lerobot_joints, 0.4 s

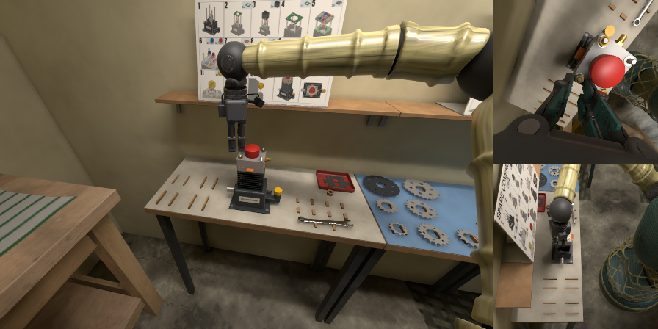R joints 127 24 74 100 -57 -84 -26, 664 45 221, 1 1 -100, -99 -11 -1, 19. Torso joints 442. Camera 139 2 508, 82 2 -57, 2 -100 0
{"j1.pos": 126.6, "j2.pos": 23.7, "j3.pos": 74.1, "j4.pos": 100.0, "j5.pos": -57.4, "j6.pos": -84.5, "j7.pos": -26.0, "grip.pos": 17, "t1.pos": 441.9}

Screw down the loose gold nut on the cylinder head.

{"j1.pos": 131.2, "j2.pos": 21.8, "j3.pos": 66.6, "j4.pos": 98.2, "j5.pos": -52.9, "j6.pos": -80.1, "j7.pos": 11.4, "grip.pos": 0, "t1.pos": 444.1}
